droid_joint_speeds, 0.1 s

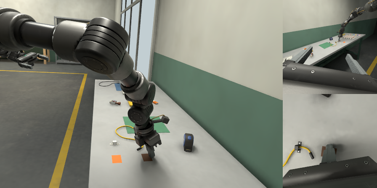R joints 17 91 -56 92 -34 -12 -58, 358 -698 17, 29 -18 -94, -53 -85 0, 0. L joints 61 50 -73 98 -19 41 -140, 529 121 255, -1 -100 -7, -94 3 -35, 110. Torso joints 762. Camera -288 -905 468, 88 37 -29, 41 -91 9

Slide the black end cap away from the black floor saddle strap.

[0.00, 0.01, 0.00, 0.02, 0.00, -0.01, 0.01, 1.00, 0.00, 0.01, 0.00, 0.00, 0.00, 0.01, 0.00, 0.00, 0.000]
